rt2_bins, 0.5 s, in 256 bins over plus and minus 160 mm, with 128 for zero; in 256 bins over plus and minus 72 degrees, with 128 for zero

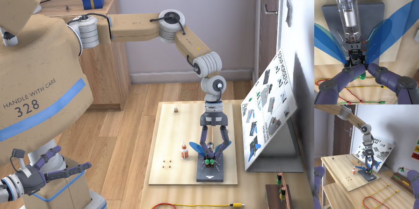R 324 -121 329, 19 98 -7, 97 -17 15, 126, tips 0 -74 146, 0 74 147. L 485 331 81, 21 -38 -90, 87 49 -1, 2, tips 0 9 146, 0 -9 146. Base. Camera 1080 -645 1030, -54 64 -54, 80 59 -10

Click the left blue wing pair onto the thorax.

0 128 128 128 128 128 128 0 128 128 128 128 128 128 128 128 128 128 128 128 255 128 128 128 128 128 128 128 128 128
